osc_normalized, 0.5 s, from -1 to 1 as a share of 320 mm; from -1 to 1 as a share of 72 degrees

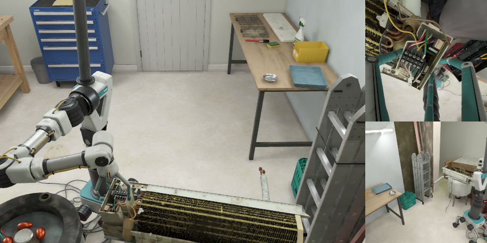R 363 -385 139, 0 0 -100, -99 -14 0, 79, tips 0 -71 198, 23 27 198, -15 27 197. Base. Camera 988 -1132 1210, -30 75 -59, 93 37 0

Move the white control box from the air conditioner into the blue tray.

[-0.001, -0.002, 0.262, 0.000, 0.000, 0.000, 0.28, 0.000, 0.003, 0.000, -0.003, 0.000, -0.001, 0.002, -0.004, -0.002, 0.000, 0.000, 0.000]
